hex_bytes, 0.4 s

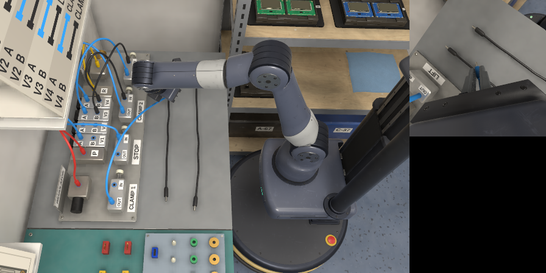R -72 1017 716, 25 89 38, 83 1 -56, 11. Base. Camera 1073, 3 88 48, 100 -4 0

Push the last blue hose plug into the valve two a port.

5EF7555686F04EDB1CFF9800800800
